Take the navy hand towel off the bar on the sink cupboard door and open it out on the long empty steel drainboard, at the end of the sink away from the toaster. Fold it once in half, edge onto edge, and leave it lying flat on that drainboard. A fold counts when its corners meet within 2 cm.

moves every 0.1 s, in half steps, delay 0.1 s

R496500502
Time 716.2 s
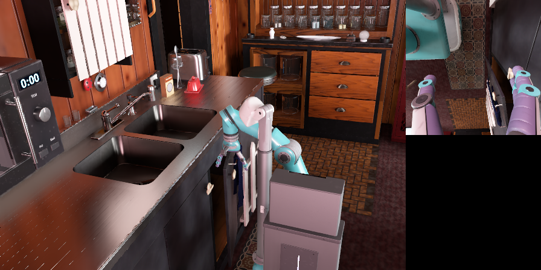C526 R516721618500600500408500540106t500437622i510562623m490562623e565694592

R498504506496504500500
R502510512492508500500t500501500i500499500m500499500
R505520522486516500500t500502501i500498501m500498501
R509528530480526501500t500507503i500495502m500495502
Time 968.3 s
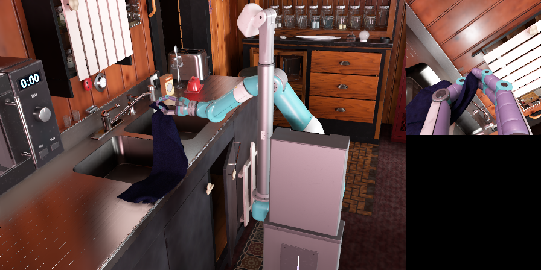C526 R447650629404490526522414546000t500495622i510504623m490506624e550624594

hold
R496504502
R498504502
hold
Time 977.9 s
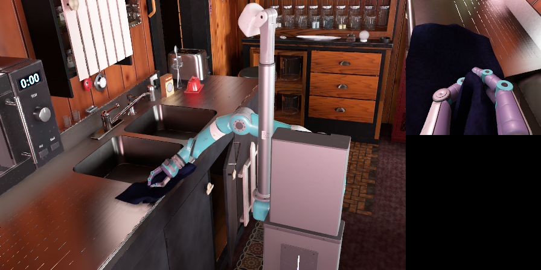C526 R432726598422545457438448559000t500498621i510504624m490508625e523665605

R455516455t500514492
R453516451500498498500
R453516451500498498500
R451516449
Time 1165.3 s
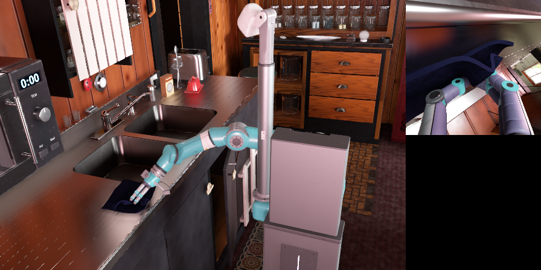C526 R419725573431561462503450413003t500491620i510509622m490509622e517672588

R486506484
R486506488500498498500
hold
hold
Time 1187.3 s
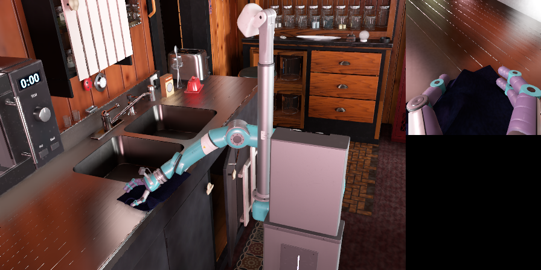C526 R415724578414545475462476589069t500458623i510542623m490541623e517669587

Rt500502500i500499500m500498500
R486504502t500506500i500496500m500495500
Rt500505500i500495500
R486504504i500495500
Rt500498500i500499500m500499500
Rt500502500i500497500m500496500
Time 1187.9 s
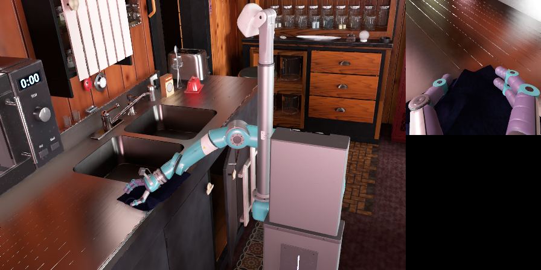C526 R415724578414545475462476589061t500462623i510537623m490537623e517669587

Rt500500499i500499500m500499500
Rt500503500i500496500m500497500
Rt500501500i500499500m500501500
Rt500503500i500497500m500498500
Rt500504500i500497500m500497500
Rt500502500i500498500m500499500
Rt500505500i500496500m500496500
Rt500502500i500497500m500497500
R486504502t500504500i500497500m500497500
Rt500503500i500497500m500497500
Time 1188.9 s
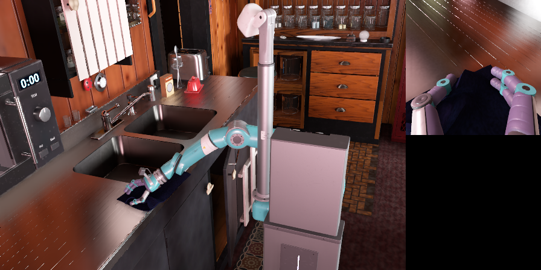C526 R415724578414545475462476589049t500468622i510531623m490531623e517669587

Rt500503500
Rt500508498i500493499m500493499
Rt500503500i500498500m500498500
R486500504t500506499i500495499m500495499
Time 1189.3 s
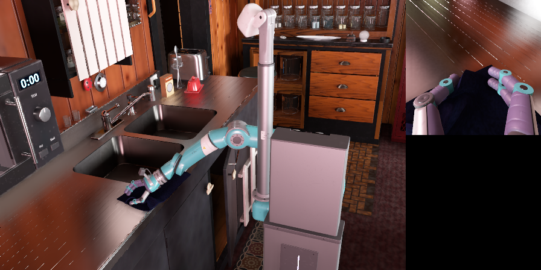C526 R415725578414545475462476589037t500475622i510526623m490526623e517669587

Rt500501500i500499500m500499500
Rt500506499i500495499m500495499
Rt500508498i500493499m500493499
Rt500509498i500492499m500493499
R488500504t500509498i500492499m500492499
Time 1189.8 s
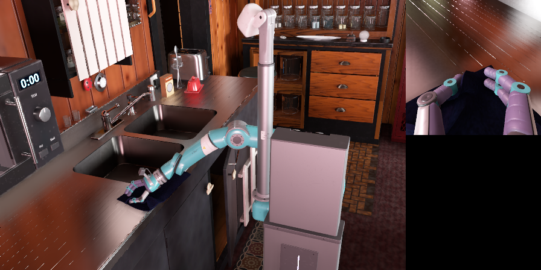C526 R415725578414545475462476589023t500483620i510520622m490520622e517669587

Rt500508499i500492499m500492499
R486500504t500507499i500493499m500493499
R486500504t500503500i500496500m500496500
Rt500502500i500497500m500496500
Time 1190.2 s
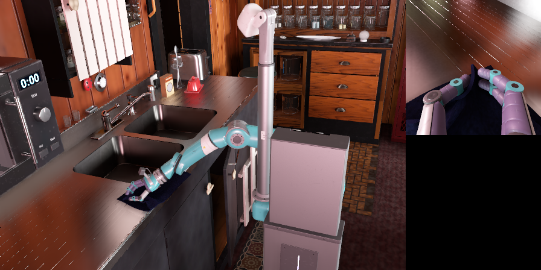C526 R415724578414545475462476589007t500491619i510512621m490512621e517669587

Rt500500501m500498500
Rt500501501m500498500
R486500502t500503500i500497500m500497500
Rt500505498i500496499m500496499
Rt500507497i500494498m500493498
R486500504t500507497i500494498m500493498
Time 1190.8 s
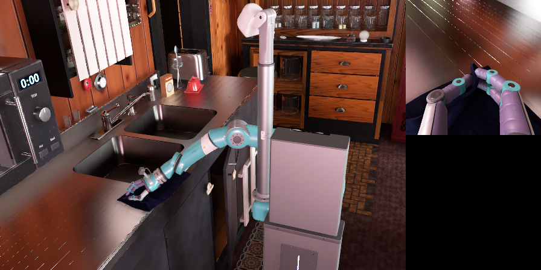C526 R415724578414545475462476589000t500494619i510508621m490509621e517669587

hold
Rt500506498i500495499
R488500504m500494498
Rt500507497i500495498
Rt500508497i500494498m500493498
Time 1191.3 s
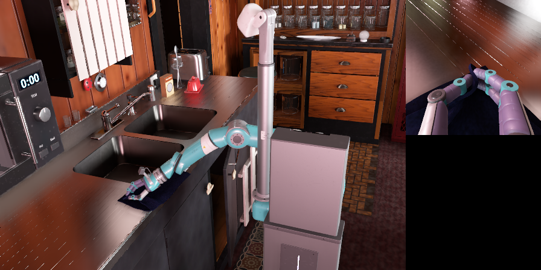C526 R415723578414545475462476589000t500494620i510507621m490508621e518668587

hold
hold
Rt500508496i500493498m500492497
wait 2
Rt500509496i500493497m500491497
hold
R484496504
R482490506
R478486507500502500500t500510495
